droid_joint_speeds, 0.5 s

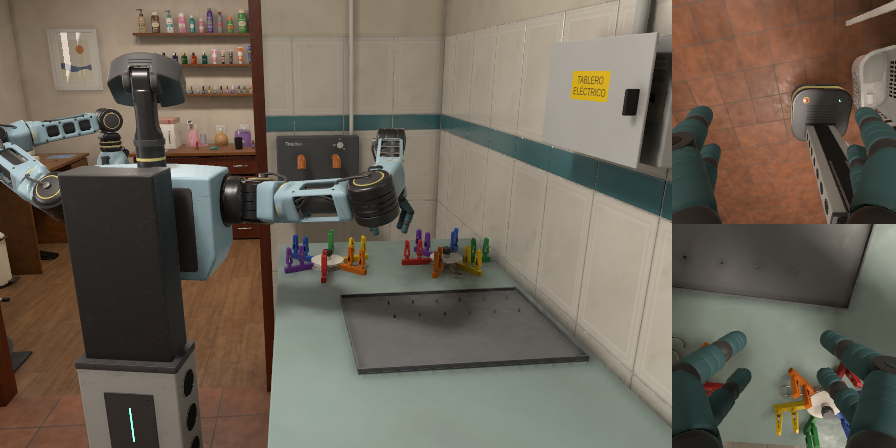R joints 78 119 -62 115 -77 102 71, 261 -518 189, 1 1 -100, -32 95 1, 59, tips 19 -38 131, 19 37 130, -19 38 131, -19 -38 131. L joints 140 65 -120 113 114 -97 134, 406 283 225, 0 0 -100, 0 -100 0, 112, tips 19 66 131, 19 -66 131, -19 -66 131, -19 66 131. Torso joints 703. Base. Camera -1050 -517 582, 95 10 -28, 10 -100 -1

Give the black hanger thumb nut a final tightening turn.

[-0.16, 0.14, 0.07, -0.03, 0.08, -0.10, -0.12, 0.46, 0.000, 0.000, 0.000, 0.000, 0.000, 0.000, 0.000, 0.000, 0.000, 0.000, 0.000, 0.000, 0.00, 0.00, 0.00, 0.00, 0.00, 0.00, 0.00, 0.00, 0.000, 0.000, 0.000, 0.000, 0.000, 0.000, 0.000, 0.000, 0.000, 0.000, 0.000, 0.000, 0.000, 0.000, 0.000, 0.000]
